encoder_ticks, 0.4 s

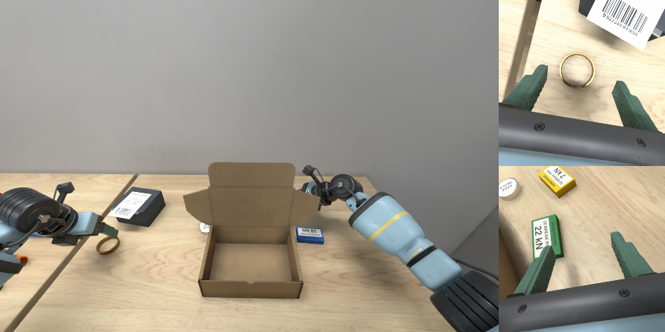R joints 76 24 -45 63 -94 58 -51, 679 -121 65, 34 72 -61, 90 -43 0, 70. L joints 52 55 -22 103 -129 84 26, 546 426 80, 43 2 -90, 5 -100 0, 82. Torso joints 439. Base. Camera 184 -1 550, 83 0 -56, 0 -100 0
2909,2323,1538,2765,981,2704,1465,70,2637,2673,1802,3217,580,3006,2342,82,439,0,0,2048

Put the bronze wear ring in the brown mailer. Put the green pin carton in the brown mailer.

2917,2296,1544,2719,1025,2742,1374,88,2626,2665,1796,3196,569,2980,2332,82,439,0,0,2048
